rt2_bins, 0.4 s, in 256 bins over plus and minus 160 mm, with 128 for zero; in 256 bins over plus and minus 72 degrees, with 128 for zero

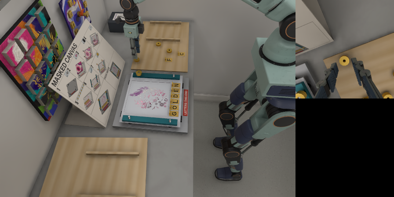R 651 -137 68, 0 0 -100, -11 -99 0, 38. Base. Camera 429 731 799, 13 -61 -78, -99 -13 -6

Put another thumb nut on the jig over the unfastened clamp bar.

0 129 129 110 127 129 128 184 128 128 128
